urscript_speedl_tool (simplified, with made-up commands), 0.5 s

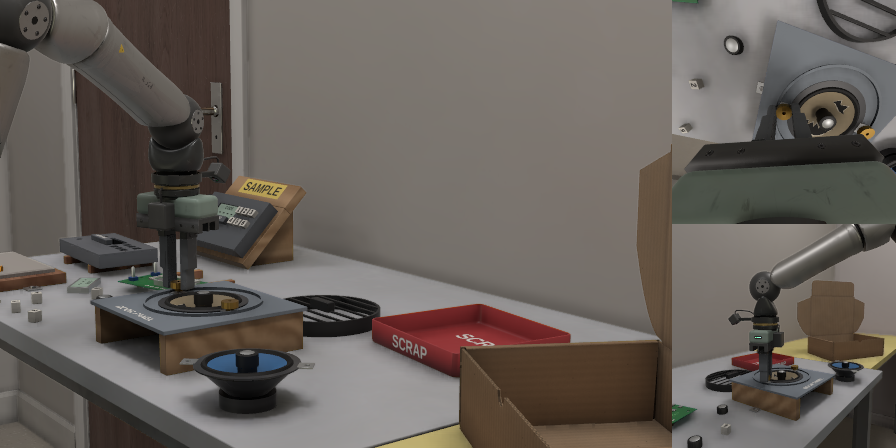R -222 330 1545, 0 100 0, 85 0 -52, 21. Camera 408, 0 16 99, 100 0 0

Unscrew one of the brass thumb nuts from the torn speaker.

speedl(in_tool([0.000, 0.000, 0.000, -0.01, 0.02, 0.00]), a=5)
rq_move(172)
